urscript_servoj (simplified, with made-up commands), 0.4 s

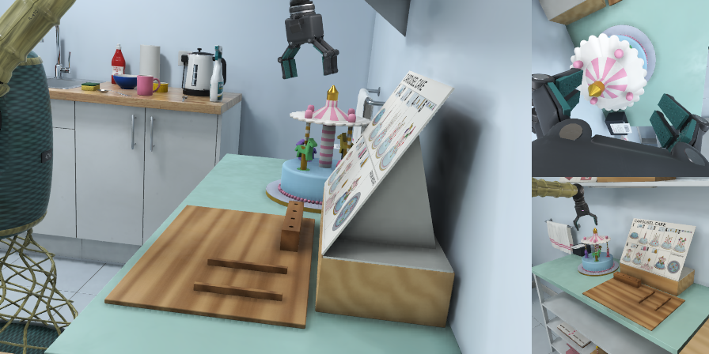R joints 148 -13 5 64 6 -70 137, 891 -7 1152, 22 -1 -98, -80 58 -18, 112. Torso joints 450. Base. Camera 852 -1409 1244, -4 97 -25, 100 6 8
servoj([2.5811, -0.2311, 0.0943, 1.1192, 0.0969, -1.2258, 2.3848])
rq_move(0)
set_torso([0.450])
set_base([0.000, 0.000, 0.0000])

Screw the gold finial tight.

servoj([2.7051, -0.1952, 0.1799, 1.2685, 0.0701, -1.2887, 2.1691])
